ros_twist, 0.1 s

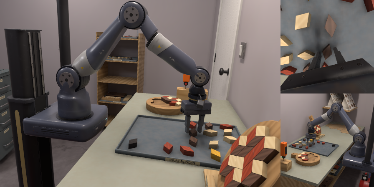R 584 -1 31, 0 0 -100, -93 -37 0, 44. Base. Camera 513 -855 404, -17 95 -27, 98 19 4

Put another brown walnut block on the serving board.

twist: {linear: {x: 0.000, y: 0.000, z: 0.000}, angular: {x: -0.02, y: -0.02, z: 0.00}}
gripper: {position: 0.005}
cmd_vel: {linear: {x: 0.000, y: 0.000}, angular: {z: 0.00}}
